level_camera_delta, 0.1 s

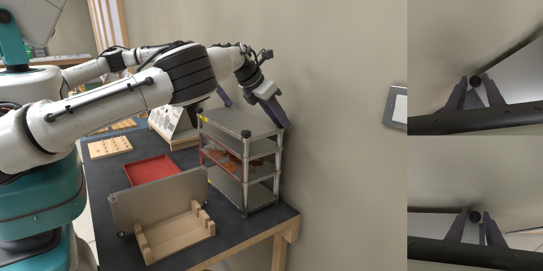R 231 265 727, 57 79 23, 37 0 -93, 40. L 89 264 991, 57 82 3, 5 0 -100, 39. Base. Camera 582, -2 38 92, 100 5 0

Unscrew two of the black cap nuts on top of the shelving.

R501500499500537500500 L501501501500536500501 B500500500
